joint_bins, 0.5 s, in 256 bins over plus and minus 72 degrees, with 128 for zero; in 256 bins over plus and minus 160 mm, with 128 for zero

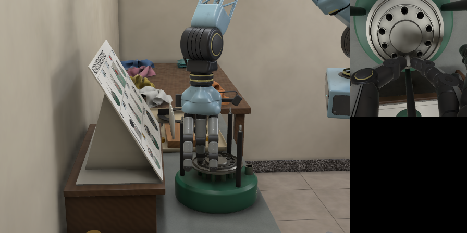R joints -18 39 36 111 -31 38 -31, 488 456 926, -2 6 -100, -22 97 7, 3, tips 0 -15 176, 30 95 176, 0 12 178, -30 95 176. Torso joints 522. Base. Camera 241 1598 1369, 25 -92 -29, -96 -27 0

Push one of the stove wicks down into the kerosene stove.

128 128 128 128 128 128 128 23 128 122 128 128 129 127 128 135 129 128 129 127 128 128 128 128
